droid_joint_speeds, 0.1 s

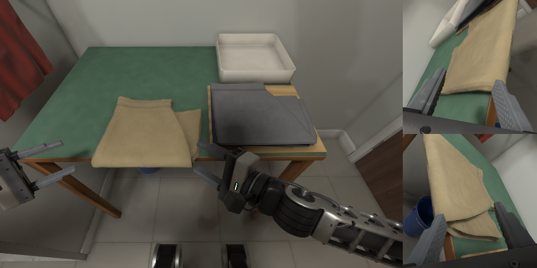R joints 11 48 -64 135 -22 -27 -11, 322 -1 856, 61 76 -22, 47 -12 87, 60. L joints 53 102 -105 114 27 44 -35, 322 319 857, 62 -75 -23, -47 -13 -87, 59. Torso joints 355. Base. Head 0 53. Camera 114 0 1220, 61 0 -79, 0 -100 0

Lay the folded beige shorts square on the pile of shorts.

[-0.48, -0.08, 0.14, -0.16, -0.96, 0.27, 0.00, 0.45, 0.06, -0.12, -0.41, -0.07, 0.38, 0.22, -1.12, 0.46, -0.002, 0.000, 0.000, 0.00, 0.00, 0.00]
